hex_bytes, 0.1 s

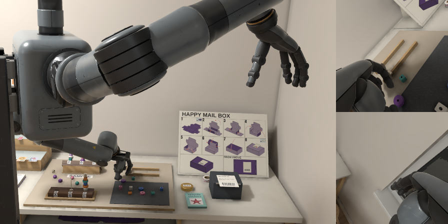R 251 176 893, 0 100 0, 92 0 40, 96, tips 17 -13 122, 29 106 123, 6 107 125, -18 107 121. L -156 748 1521, 2 100 0, -33 1 -95, 18, tips 17 -22 107, 26 -70 109, 6 -44 75, -13 -40 66. Base. Camera 782, 1 28 96, 100 -5 0

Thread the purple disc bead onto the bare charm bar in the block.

8008008008008008000008008008008008008008008008008008008007F480984C800800800D587F77EE8037FE827801800800800800800800800800800
